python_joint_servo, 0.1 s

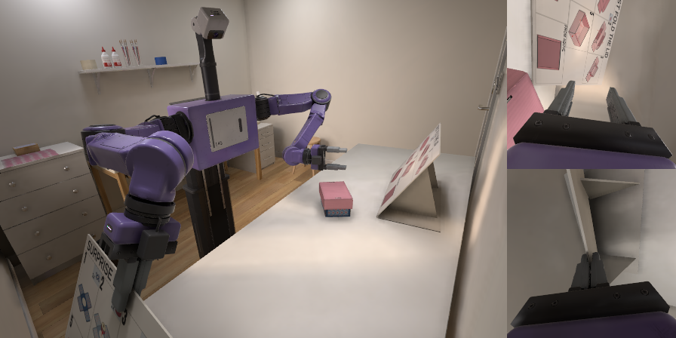R joints 107 57 74 61 -73 -115 38, 586 -583 254, 2 -49 -87, -3 87 -49, 7. L joints 98 54 43 135 -151 -132 81, 495 257 188, 94 33 0, -1 1 100, 60. Torso joints 751. Camera 935 -621 552, -69 62 -37, 70 71 -9
right.servo_j([1.872, 0.988, 1.294, 1.069, -1.266, -2.003, 0.656])
right.gripper.move(0.007)
left.servo_j([1.715, 0.935, 0.751, 2.362, -2.629, -2.300, 1.415])
left.gripper.move(0.060)
torso.move(0.751)

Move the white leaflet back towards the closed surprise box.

right.servo_j([1.913, 0.982, 1.290, 1.073, -1.233, -2.057, 0.685])
right.gripper.move(0.000)
left.servo_j([1.716, 0.937, 0.750, 2.363, -2.631, -2.300, 1.416])
